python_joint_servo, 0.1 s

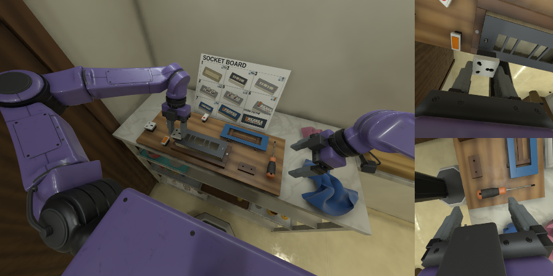R joints 137 62 51 123 -35 -77 -19, 415 -165 172, 0 37 -93, 100 -1 0, 94. L joints 129 61 51 115 81 113 11, 394 271 134, -30 -1 -95, 6 -100 -1, 44. Torso joints 742. Base. Head 22 55. Camera 117 27 588, 53 21 -82, 37 -93 0
right.servo_j([2.388, 1.083, 0.890, 2.151, -0.605, -1.350, -0.333])
right.gripper.move(0.094)
left.servo_j([2.249, 1.071, 0.898, 2.000, 1.410, 1.964, 0.198])
left.gripper.move(0.044)
torso.move(0.742)
base.move(0.000, 0.000, 0.000)
head.move(0.383, 0.960)

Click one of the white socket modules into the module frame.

left.servo_j([2.118, 1.048, 1.053, 2.016, 1.574, 1.736, 0.982])
left.gripper.move(0.031)
